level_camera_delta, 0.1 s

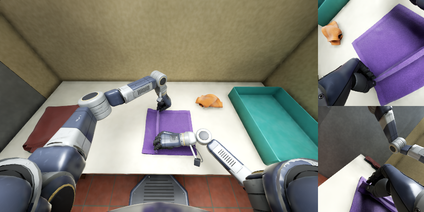R -11 574 177, -58 81 0, -81 -58 0, 0, tips 16 39 125, 22 53 126, 3 50 127, -12 47 122, -28 49 110. L 5 573 422, -45 89 0, -89 -45 1, 0, tips 14 -36 125, 21 -50 126, 3 -51 125, -12 -47 121, -28 -49 109. Base. Head 0 52. Camera 620, 0 79 62, 100 0 0

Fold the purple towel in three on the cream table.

R505508499500500502500t504540478i496476488m502485492r500500500l500500500 L505508500501500503500t507459478i498523489m502510494r500500500l500500500 B500500500
